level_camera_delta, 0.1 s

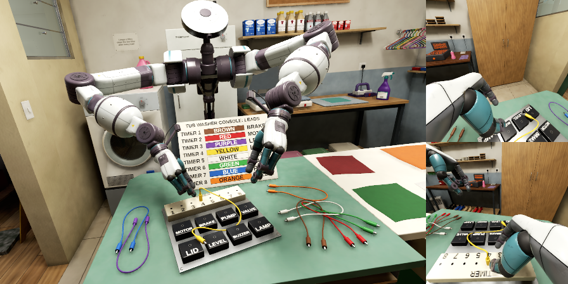R -107 441 719, 53 85 5, 9 0 -100, 16, tips 21 33 154, 23 84 155, 9 55 92. L 93 317 585, -49 87 -7, -11 1 99, 21, tips 22 -29 153, 23 -87 155, 9 -55 93. Base. Camera 536, -2 35 94, 100 7 0

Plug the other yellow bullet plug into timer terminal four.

R508525506500499500499t500501500i500500500m500500500 L500501499500500500499t500501500i499500500m500500500 B500500500
